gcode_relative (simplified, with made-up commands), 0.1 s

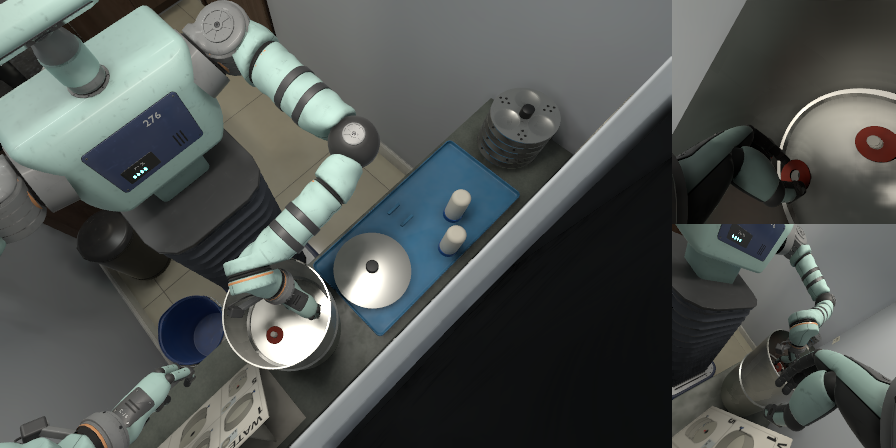R 429 -220 379, 0 0 -100, -17 99 0, 24, tips 13 21 104, 18 58 105, 3 58 106. L 436 14 194, -17 10 -98, -95 -30 14, 15, tips 14 -20 105, 13 -58 106, 5 -37 56. Base. Camera 611 15 989, -31 20 -93, 68 73 -7

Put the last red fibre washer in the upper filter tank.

T1 G91 G1 X0.0 Y0.0 Z0.0 A0.0 B0.0 C0.0 S24.0
T2 G91 G1 X-0.5 Y-0.5 Z-3.2 A0.0 B0.0 C0.0 S0.2
